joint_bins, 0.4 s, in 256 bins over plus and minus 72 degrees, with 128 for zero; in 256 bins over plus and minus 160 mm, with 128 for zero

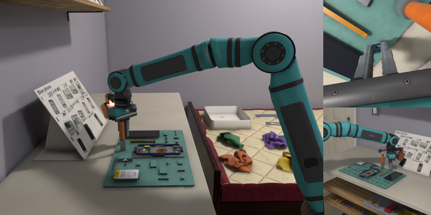R joints 17 17 91 0 72 20, 783 -223 845, 0 0 -100, 60 80 0, 15. Base. Camera 538 821 1274, 8 -95 -29, -100 -8 -1

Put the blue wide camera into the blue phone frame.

127 124 133 128 127 195 29 128 128 128
